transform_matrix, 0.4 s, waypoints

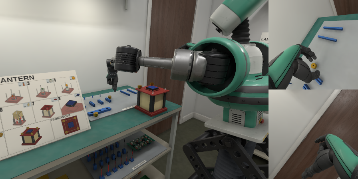R 564 -382 329, 65 0 -76, 76 -1 65, 72, tips 16 -12 123, 15 106 123, 6 44 74, -10 40 66, -21 39 59. L 690 187 92, 0 -1 -100, -87 49 0, 36, tips 15 -21 124, 24 -72 126, 6 -73 125, -10 -40 66, -21 -39 59. Base. Camera -177 728 416, 73 -61 -30, -63 -78 4
right matrix: 0.010 0.762 0.647 0.564 1.000 -0.010 -0.004 -0.382 0.003 0.647 -0.762 0.329; gripper: 0.072; thumb: 0.016 -0.012 0.123; index: 0.015 0.106 0.123; middle: 0.006 0.044 0.074; ring: -0.010 0.040 0.066; little: -0.021 0.039 0.059
left matrix: -0.495 -0.869 -0.002 0.690 -0.869 0.495 -0.013 0.187 0.012 -0.004 -1.000 0.092; gripper: 0.036; thumb: 0.015 -0.021 0.124; index: 0.024 -0.072 0.126; middle: 0.006 -0.073 0.125; ring: -0.010 -0.040 0.066; little: -0.021 -0.039 0.059
base: 0.000 0.000 0.000

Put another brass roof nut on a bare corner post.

right matrix: 0.010 0.762 0.647 0.564 1.000 -0.010 -0.003 -0.382 0.004 0.647 -0.762 0.329
left matrix: -0.160 -0.987 -0.001 0.737 -0.987 0.160 -0.009 0.201 0.009 -0.001 -1.000 0.061
